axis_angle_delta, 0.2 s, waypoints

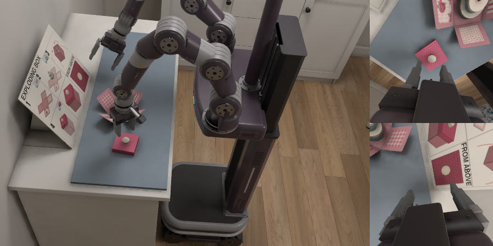R 541 -200 108, 46 35 -81, 87 -1 49, 93. L 401 169 115, 0 0 -100, -79 -61 0, 48. Base. Camera 265 1143 1315, -6 -65 -76, -100 -2 9

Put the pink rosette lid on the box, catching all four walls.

right gripper: 9.3
left position: 0.0 0.0 -0.6; rotation: 0.27 0.40 0.87 0.7
base: 0.0 0.1 0.0
